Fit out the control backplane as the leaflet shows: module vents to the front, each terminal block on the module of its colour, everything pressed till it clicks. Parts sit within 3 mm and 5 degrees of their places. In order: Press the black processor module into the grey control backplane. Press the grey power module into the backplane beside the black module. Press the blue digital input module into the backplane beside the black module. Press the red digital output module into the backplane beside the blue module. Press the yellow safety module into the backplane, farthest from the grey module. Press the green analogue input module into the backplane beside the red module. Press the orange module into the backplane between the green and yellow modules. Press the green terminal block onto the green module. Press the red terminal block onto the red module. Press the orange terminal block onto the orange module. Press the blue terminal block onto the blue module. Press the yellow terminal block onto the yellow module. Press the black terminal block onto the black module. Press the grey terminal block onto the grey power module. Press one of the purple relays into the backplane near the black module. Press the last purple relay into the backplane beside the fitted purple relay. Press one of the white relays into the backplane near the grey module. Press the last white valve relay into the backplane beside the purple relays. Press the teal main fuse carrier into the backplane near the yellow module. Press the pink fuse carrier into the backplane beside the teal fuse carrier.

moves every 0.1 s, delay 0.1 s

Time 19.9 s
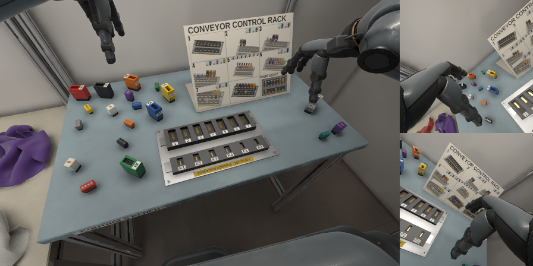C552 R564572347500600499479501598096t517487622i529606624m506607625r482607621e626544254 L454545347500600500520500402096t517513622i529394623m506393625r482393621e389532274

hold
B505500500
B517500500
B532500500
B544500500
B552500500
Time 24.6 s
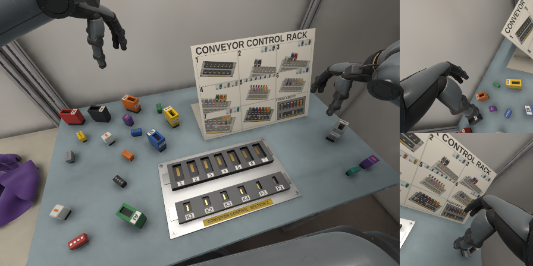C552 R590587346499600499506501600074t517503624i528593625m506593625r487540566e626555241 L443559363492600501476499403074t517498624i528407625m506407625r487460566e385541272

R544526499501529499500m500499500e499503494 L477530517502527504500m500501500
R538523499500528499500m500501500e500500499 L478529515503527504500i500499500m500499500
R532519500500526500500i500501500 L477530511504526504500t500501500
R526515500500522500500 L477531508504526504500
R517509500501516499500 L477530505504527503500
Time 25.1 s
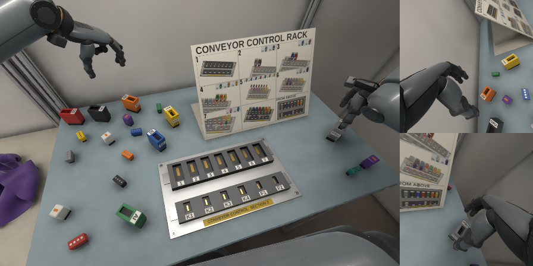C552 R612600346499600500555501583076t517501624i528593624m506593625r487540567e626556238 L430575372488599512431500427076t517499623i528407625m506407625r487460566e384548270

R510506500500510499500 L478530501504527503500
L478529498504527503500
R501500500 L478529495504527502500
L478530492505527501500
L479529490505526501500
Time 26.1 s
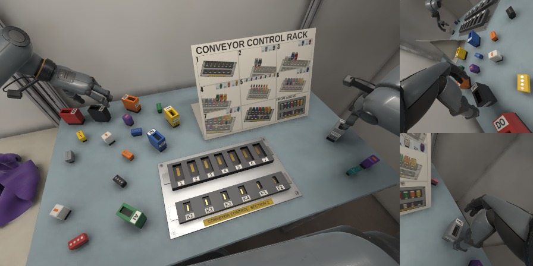C552 R617603346500600500568500573076t517501624i528593624m506593625r487540567e626556240 L409605368504594534401501511076t517499623i528407625m506407625r487460566e385562269

hold
L500499500500500501500
hold
hold
L499506500500499500500t500495500i500504500m500504500
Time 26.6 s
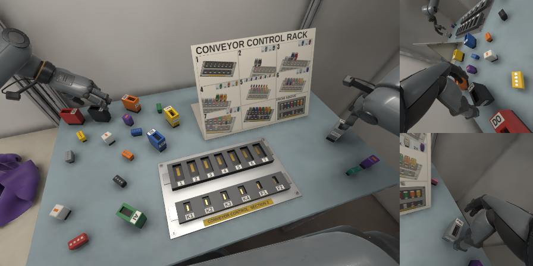C552 R617603346500600500568500573076t517501624i528593624m506593625r487540567e626556240 L409606367504594534401500513076t517499623i528407625m506407625r487460566e385562270

L499513499t500494500i500505500m500505500
L499518499501499500500i500505500m500505500
L499519499501499500500t500495500i500505500m500505500
L500516499t500495500i500505500m500505500
L500511499t500495500i500505500m500505500
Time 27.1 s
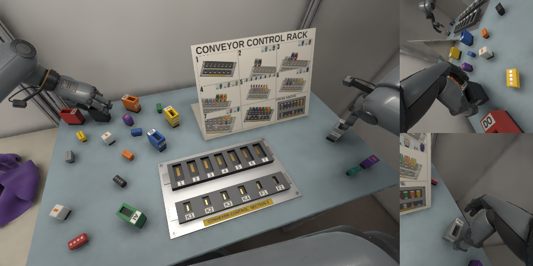C552 R617603346500600500568500573076t517501624i528593624m506593625r487540567e626556240 L409613367504594535401500511062t517493623i527414625m506414625r487460566e385565268

L500505500t500495500i500505500m500505500
Lt500496500i500505500m500505500
Lt500501500i500501500m500505500
Lt500492500i500504500
Lt502473495i499512498m500511497r500499498
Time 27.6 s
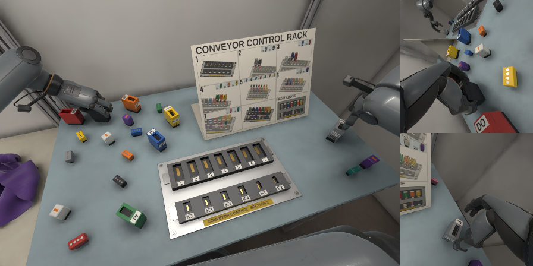C552 R617603346500600500568500573076t517501624i528593624m506593625r487540567e626556240 L409616367504594535401500511054t517490624i527419625m506420625r487460566e385566268

Lt504456488i498520496m500518494r500500497
Lt504454485i498522495m500521493r500500497
Lt505453484i498525495m500524493r500500497
Lr500500497
Lr500500497
Lm500524492r500500497
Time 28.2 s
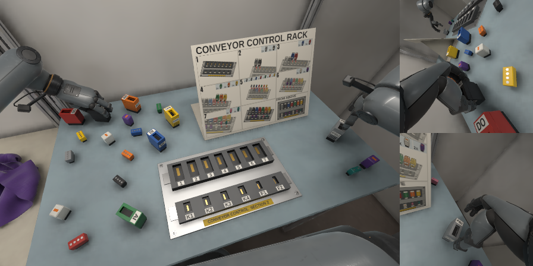C552 R617603346500600500568500573076t517501624i528593624m506593625r487540567e626556240 L408616367504594535401500511049t516486624i527420625m506420625r487460562e386566268

R500497500e500497499 L500497500e500496500
R500492500e500492499 L500492500r500499498e500491500
R500487499e500486499 L500486499e500486500
R500482499e500481499 L500482499e500481500
R500477500e500478500 L500477499r500499498e500477500
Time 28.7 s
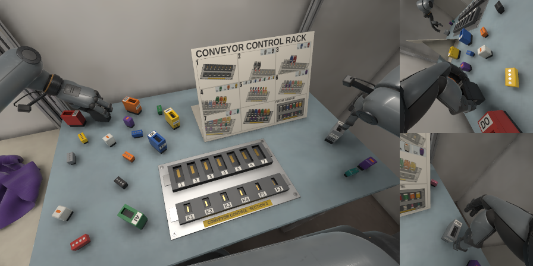C552 R617603346500600500568500573076t517501624i528593624m506593625r487540567e626556240 L408616367504594535401500511049t516486624i527420625m506420625r487459558e386566268

R500474500e500477500 L500473500e499476500
R500473500e500479500 L500472500e499477500
R500477500e500480500 L500476500e500479500
R500479500e500479500 L500479500e500479500
R501481500e500480499 L500481499e500480500
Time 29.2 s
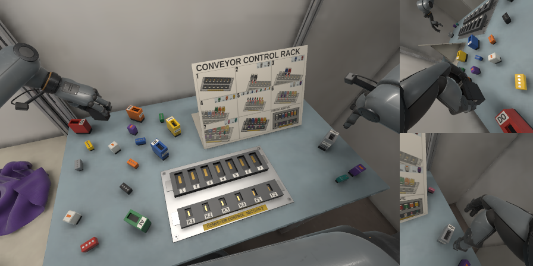C552 R617602346500600500568500573076t517501624i528593624m506593625r487540567e626556240 L408614367504594535401500511049t516486624i527420625m506420625r487458556e385565268

R500479499e500480499 L500479499e500479500
R500477499e500478500 L501478500e500478500
R500480500e500479500 L500479500e500479501
R500480500e500480500 L500479500e500480500
R500481500e500480500 L500481500e500481500
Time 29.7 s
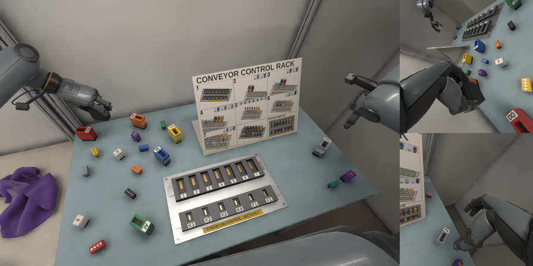C552 R618602346500600500568500573076t517501624i528593624m506593625r487540567e626556240 L409614367504594535401500511049t516486624i527420625m506420625r487458556e385565268

R500481500e500481500 L500481500e500481500
R500482500e500481500 L500482499e500482500
R500480500e500480500 L500480499t507453483r500499500e500481500
R500480499e500480499 L500479500e500480500
R500481499e500481499 L500480500e500480500
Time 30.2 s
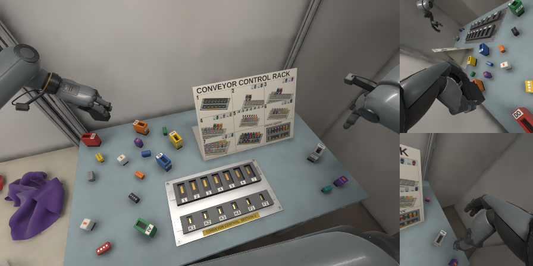C552 R617602346500600500568500573076t517501624i528593624m506593625r487540567e626556240 L408614367504594535401500511049t516486624i527420625m506420625r486458556e385565268

R500481500e500481500 L500481500e500480500
R500480500e500480500 L500481500e500480500
R500483500e500480500 L500482500e500482500
R500488500e500482500 L500488499e501485500
R500493500e500489500 L500493499e500489500
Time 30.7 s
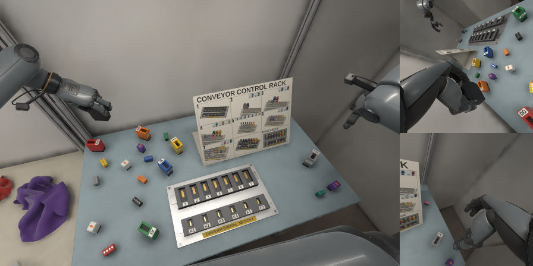C552 R617602346500600500568500573076t517501624i528593624m506593625r487540567e626555240 L408614367504594535401500511049t517486624i527420625m506420625r486457556e385565268

R500498500 Le500497500
hold
hold
hold
L500499500
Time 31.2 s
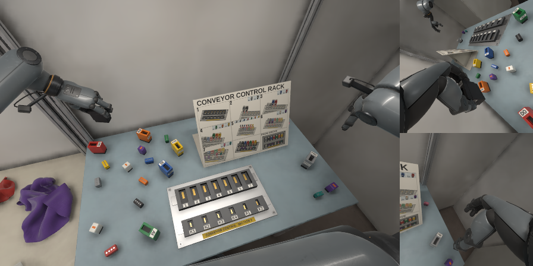C552 R617604346500600500568500573076t517501624i528593624m506593625r487540567e626556240 L409616367504594535401500511049t517486624i527420625m506420625r486457556e386566268

R500504499 L503500500500497500500
R500513499 L507501499500493500500
R501526499 L512504499500488500500
R501538500501499500500 L518507499500482500500
R501548500501498500500e500502504 L523508498500476500500
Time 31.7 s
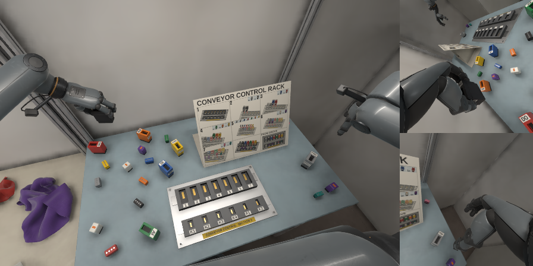C552 R618612346500600500568500573076t517501624i528593624m506593625r487540567e626556240 L412617367499594534400500497049t517486624i527420625m506420625r486457556e384567266

R502554500 L526509497501473500500
R502557499500498500500 L528509497501473500500
R502557499 L529510496501473500500
R502554499501499500500 L530510496501472500500
R501549499501499500500 L530510495501472499500
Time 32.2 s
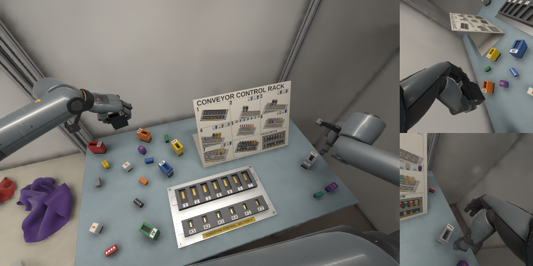C552 R618644346500600500566500575076t517501624i528593624m506593625r487540567e625564245 L427624365480594528417499444049t517486624i527420625m506420625r486457556e381569258

R500540499501499500500e495523503 L531511494501472499500
R500527500501499500500 L531512494501472500500
R500516500 L531512493501472500500
L532512491501472500500e525530512
R500501499 L534513488500472500500
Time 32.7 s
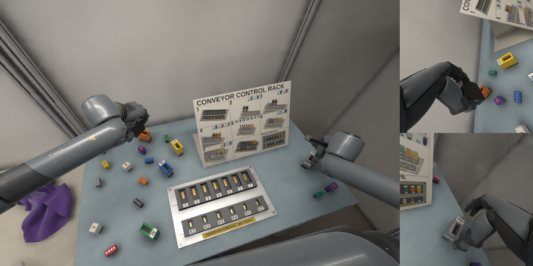C552 R618658346500600500565500576076t517501624i528593624m506593625r487540567e623572246 L442630361471594516452500412049t517486624i527420625m506420625r486457556e387582260

L535513485500472500500
L538516481500472501500
L541518476500472501500
L543518470500476500500
L542517464499481500500e536521504
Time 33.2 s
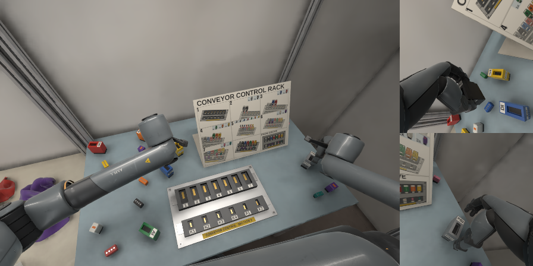C552 R618658345500600500565499576076t517501624i528593624m506593625r487540567e623572246 L463638350467594500502501400049t517486624i527420625m506420625r486457556e406598267

L539517460499486501500
L537516457499491501500
L536516456499495500500
L535516456500496500500e523515489
L533516458500495500500e523513490
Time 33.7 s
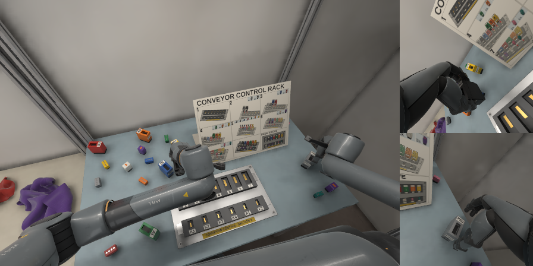C552 R618658346500600500565499576076t517501624i528593624m506593625r487540567e623572246 L483647328468594493521500402049t517486624i527420625m506420625r486457556e423609264

L530517463499496500500
L522517472499497500500
L513516483
L506511493
L501505498499500500500
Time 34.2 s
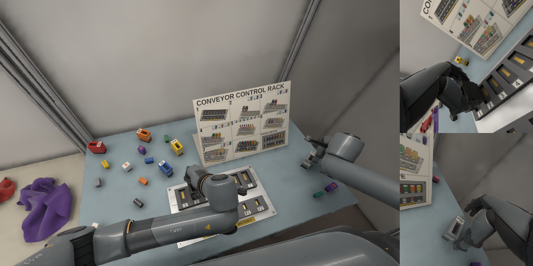C552 R618658346500600501565499576076t517501624i528593624m506593625r487540567e623572246 L495657313468594491527500404049t517486624i527420625m506420625r486457556e433615259

hold
L500500500
hold
R499503501500501500500t500503499i499494500m500495500 L501501501
R497509502500503500500 L502502503499500500500
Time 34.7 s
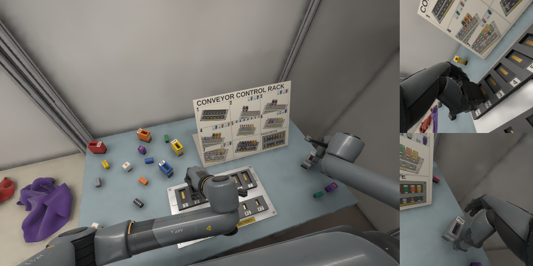C552 R618658346500600500565500576074t517501624i528592624m506592625r487540567e623573246 L496657313468594491527500404049t517486624i527420625m506420625r486457556e434615259

R496515503500504500500t500504500i499494500m500495500 L502504504498500500500
R497520503500503500500t500506500i499494500m500495500 L501504502
R498519502500502501500t500506500i499494500m500495500 L500504500
R499514500i499494500m500495500 L500504499
R499507499t500505500i499495500m500495500 L499504499
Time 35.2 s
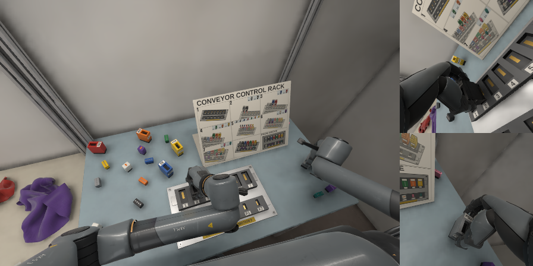C552 R616667347499600500569500573058t517509623i527582624m506584625r487540567e620580248 L496659313468594489527498404049t517486624i527420625m506420625r486457556e435615259

R500503499t500505500i500495500m500495500 L499504500
Rt499500500i500500501m500495500 L500504500
Rt500508500i500496500m500497499r500500499
Rt502527496i499487498m500489497r500500497 L500500500
Rt504543488i498479495m500481494
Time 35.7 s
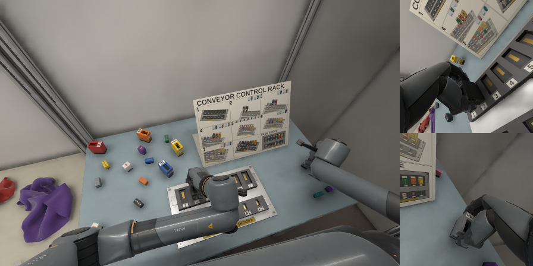C552 R616668347499600500569500573052t517511624i526579625m506580624r487540567e620582248 L496661313468594489527498404049t517485624i527420625m506420625r486457556e435615258

Rt505546486i498477495m500479494r500500497
Rt505547484i498475494m500477493r500500497
Rm500476493r500500497
Rr500500497
Rr500500497
R500498500 L500502500
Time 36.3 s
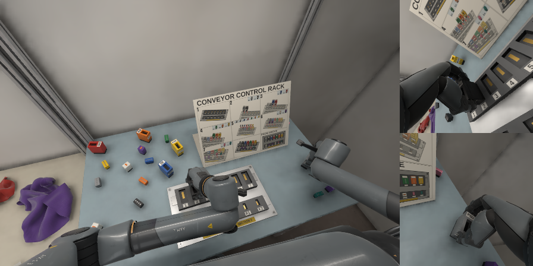C552 R616668347499600500569500573049t516513624i526579625m506580624r487540561e620582248 L496661313468594489527498404049t517486624i527420625m506420625r486457556e435615259

R500494500r500501497 L500505499
R500490500 L500508499
R500488500 L499510499
R499488500r500501499 L499511499
R499490501e504491502 L499513498
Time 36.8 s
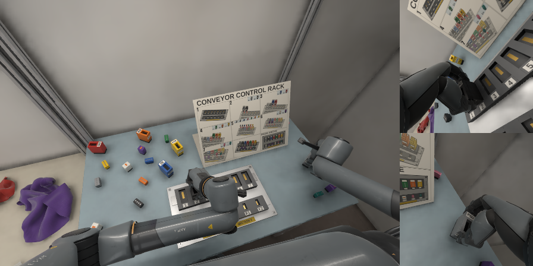C552 R616664347499600500569500573049t516513624i526579625m506580624r487541557e621580248 L496663314468594489527499404049t517486624i527420625m506420624r486457556e435616258

R500495501 L498514498
Lt505454484
R500500501
hold
hold
hold
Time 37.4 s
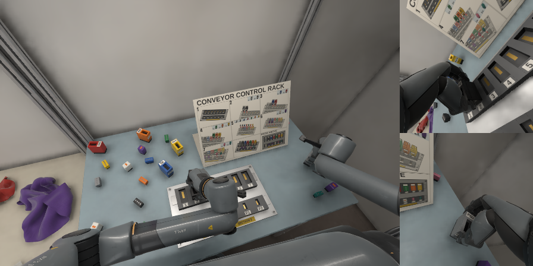C552 R616662347499600500569500573049t516513624i526579625m506580624r487542557e622577248 L496664314468594490528499404049t515486623i527420625m506420624r486457556e435616258

hold
R500500502
R500500503
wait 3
R499490501 L500504499t503475495i499513498m500513497
R498477501 L500499500t500501500i500501500m500501500e498498503
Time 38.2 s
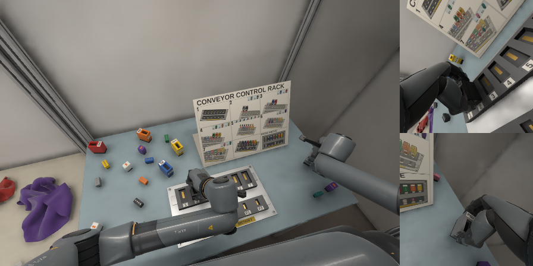C552 R616661347499600500569500573049t516513624i526579625m506580624r487542557e622577249 L496664314468594490528499404049t515486623i527420625m506420624r486457556e435616258

R493462501500499500500 L501497500i500499500m500499500
R485453500500497500500 L501495500t500501500i500498500m500499500
R470454498499493500500t507546484r500501500e506473501 L501487499t500500499i500498500m500498500
R456463497499490500500e504479505 L497480500t500501500i500498500m500498500
R445479497500489500500e501491510 L485478506500499500500t500509500i501492500m500492500r500501504
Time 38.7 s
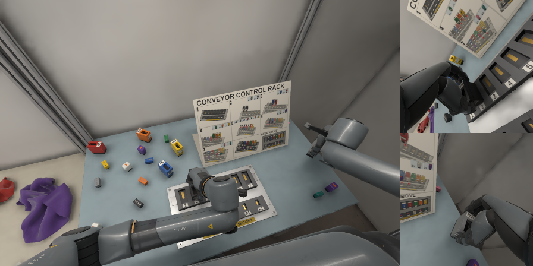C552 R607640347499600500563500577049t517513624i526579625m506579624r486542557e625563248 L497660314468594489527498404055t515489623i527417625m506417625r486457556e434615259

R439493497500487500500e499501515 L471479514500498500500t501512500i501487500m500487500r500501505
R437499498499486500500 L458488520501497499500r500501505
R438500497499487500500 L450497523501497499500t501504500i500496500m500496500r500501505
R438500494500487500500 L446501524500496500500i500502500m500501500r500501505e465489494
R438501491500486501500 L446502523500495499500r500501504e467488494
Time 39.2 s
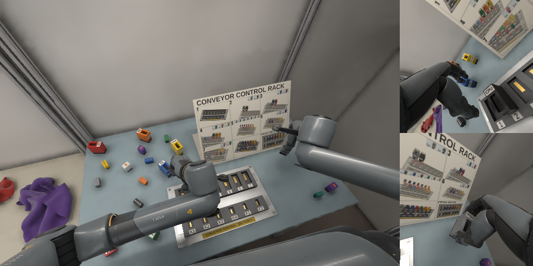C552 R577636345500600500545500589049t518513624i526579625m506579624r486543557e624567255 L480653321469595489531499405079t516500623i528405625m506405625r487459562e422613258

R439501488500486501500 L446501524501493499500e471490493
R440501486500487501500 L446502524502490498500e476491493
R441500484499487500500 L446502524502487497500
R440501481499487500500 L445502525503484497500
R441501479500487501500 L445501525504481497500
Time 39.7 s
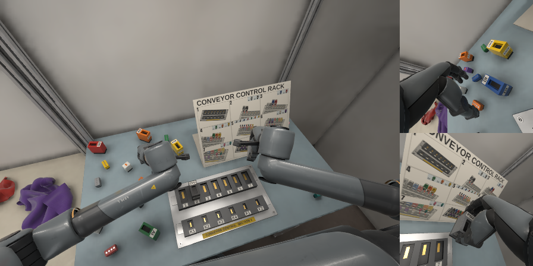C552 R541637337500600500518500598049t518513624i526579625m506579624r486543557e614586268 L447654336476596485549498413077t516500623i528407625m506406625r487460566e407607255

R442501477500488501500e474528519 L446501524504479496500t500499500
R444500474499488501500t504547484m500477493e471526520 L446502523505477496500
R444500473499488501500e468526518 L445502524505476496500
R444501473500488500500e465525517 L446501523506475496500
R444503473500487500500e462523516 L447501523507473497500
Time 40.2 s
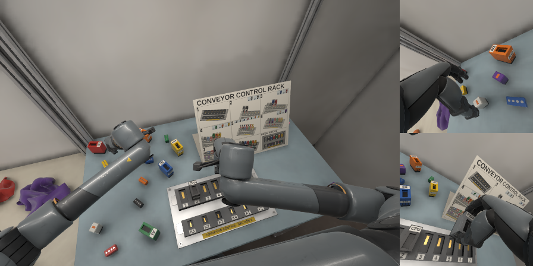C552 R509637323500600500495500600049t517513624i526579625m506579624r486543557e597601278 L418655350491599486581499441076t517499623i528407625m506406625r487460566e406604258

R447512473499488501500e463521512 L449502522507473498500
R453523476499490501500e467518507 L452501521507474499500
R467535483499492501500e478512500 L457501519507476499500
R481541490500495501500e490508495 L464501516507479500500
R493536495500498501500e497505494 L474500512505484501500
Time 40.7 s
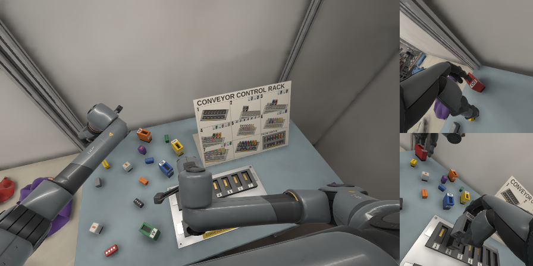C552 R486646312500600499477501597049t517513624i526579625m506579624r486543557e583609282 L394656360500600495598499481076t517499623i528407625m506406625r487460566e409601267

R499525498e500502495 L484499508503490501500
R501513500 L493499503502495501500
hold
L500500500
hold
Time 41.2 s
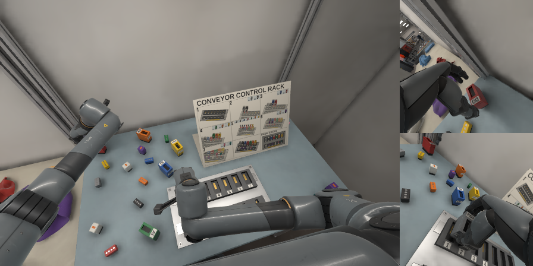C552 R484658310499600499475500597049t517513624i526579625m506579624r486543557e582610280 L386656364500600500600500499076t517499623i528407625m506406625r487460566e412598272

R501500500
hold
hold
hold
R501499499
hold
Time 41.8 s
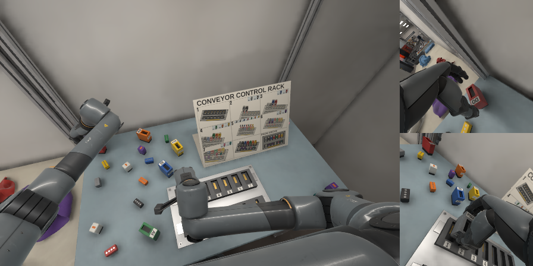C552 R484658310499600499476500597049t517513624i526579625m506579624r486543557e582610280 L386656364500600500600500499076t517499623i528407625m506406625r487460566e412598272

R500500499
hold
hold
R498501497500498500500
R496502495500497500500
R497502496
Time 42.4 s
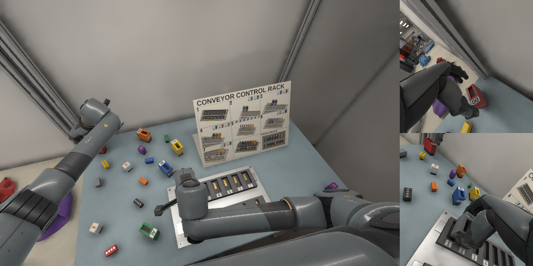C552 R484658309499600499474500597049t517513624i526579625m506579624r486543557e582610279 L386656364500600500600500499076t517499623i528407625m506406625r487460566e412598272

R499502498
R500503500
R500505500
R500505500
R500504499
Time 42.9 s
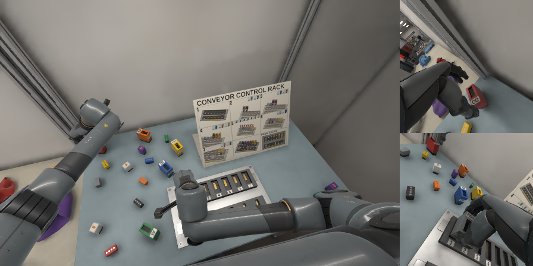C552 R483660309499600499473501596049t517513624i526579625m506579624r486543557e581611279 L386656364500600500600500499076t517499623i528407625m506406625r487460566e412598272

R500503500
hold
hold
R501505501
R501509500500499500500
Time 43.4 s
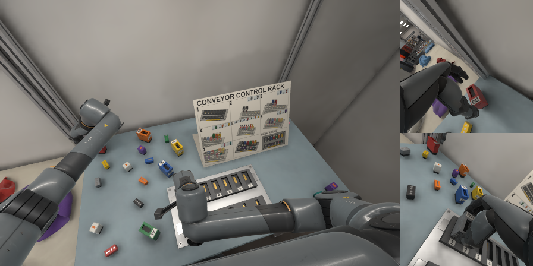C552 R483661309499600499473500596049t517513624i526579625m506579624r486543557e581611279 L386656364500600500600500499076t517499623i528407625m506406625r487460566e412598273

R501511500
R501512500
R501515501
R501515501
R502514500
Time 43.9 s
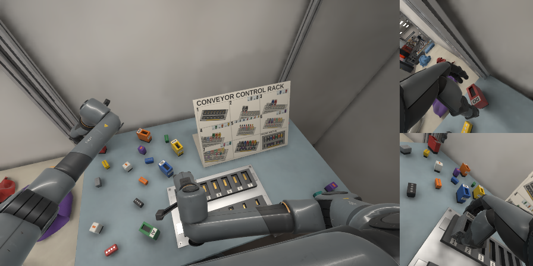C552 R483664309499600500472500596049t517513624i526578624m506579624r486543557e581611279 L385656364500600500600500499076t517499623i528407625m506406625r487460566e411598273

hold
hold
R501507501t502525495i499488498m500488497
R501501501t500501500i500500501m500499500e500499503
R500499501t500499500i500501500m500501500
R500497500t500499500i500502500m500501500
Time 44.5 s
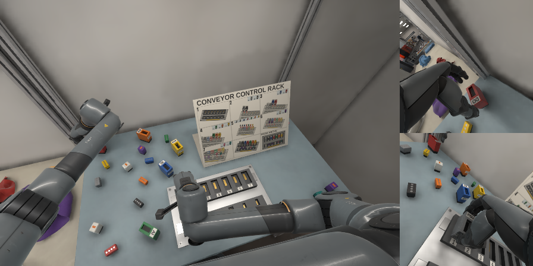C552 R483663309499600499472501596051t517512623i526579625m506579624r486543557e581611279 L386656364500600500600500499076t517499623i528407625m506406625r487460566e412598273

R501489499t500500499i500502500m500502500
R499480502500499500500t500499500i500503500m500503500
R491476513500494500500t500493500i501508500m500509500r500499504
R482478526500486500500t500488500i501513500m500513500r500499505
R474486538500479499500r500499505e490482536
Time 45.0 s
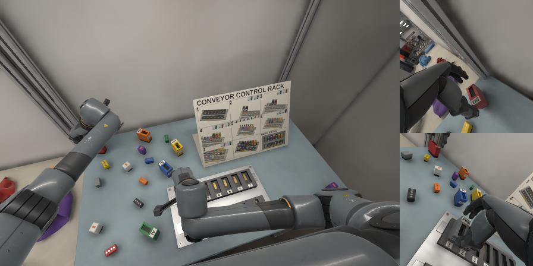C552 R480655313499600499466500594065t516505623i527586625m506587624r487542559e580609285 L386656364500600500600500499076t517499623i528407625m506406625r487460566e411598273

R470495546500476499500t500496500i500504500m500504500r500499505e486478539
R471501545500476500500t500501500r500499504e485480534
R475505539500479501500r500499504e485483527
R483509526500486501500
R491511514500492501500t500501500
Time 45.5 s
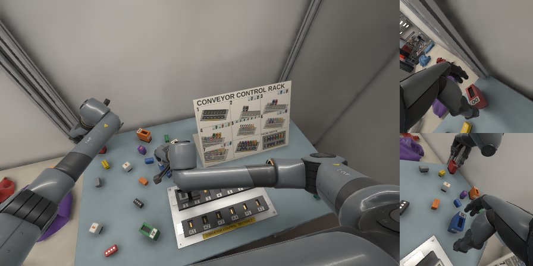C552 R466654334501600500431501573077t516499623i528593625m506594624r487540566e572599300 L386656364500600500600500499076t517499623i528407625m506406625r487460566e412598272

R497508505
hold
hold
R499507498500499500500t500504500i500498500m500497500
R498514497t500507500i500496500m500495500
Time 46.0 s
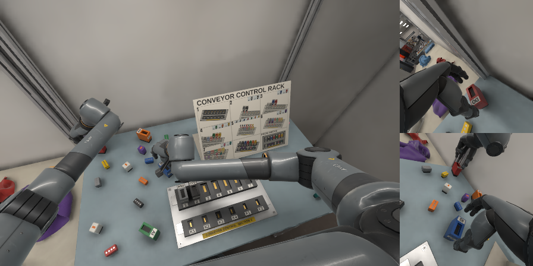C552 R464657336500600499428501569077t517500623i528593625m506594624r487540567e571599301 L386656364500600500600500499076t517499623i528407625m506406625r487460566e411598272

R498519497501499500500i500496500m500495500
R498520498t500506500i500496500m500495500
R499517499t500506500i500496500m500495500
R500511499500500501500t500505500i500496500m500495500
R500505499t500505500i500496500m500495500
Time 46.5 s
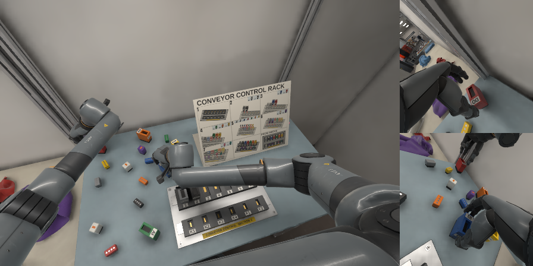C552 R463666335501600500427500568061t517509623i527587625m506586624r487540567e569602299 L386656364500600500600500499076t517499623i528407625m506406625r487460566e412598272

R500501500t500504500i500496500m500495500
Rt500499500i500496500m500495500
Ri500495500m500501500
Ri500495500m500501500
Ri500499500
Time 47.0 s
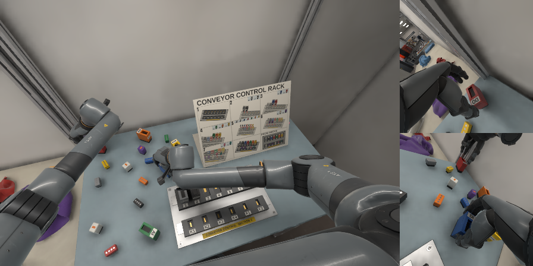C552 R463667335500600500427500568055t517510623i527580625m506583625r487540567e569603298 L386656364500600500600500499076t517499623i528407625m506406625r487460566e412598272

Rt501518498i500493499m500491498r500500499
Rt503536493i499485498m500482496r500500497
Rt505547485i498477495m500477493
Rt505545486r500500497
R500499500t505546484i498474494m500476493r500500497
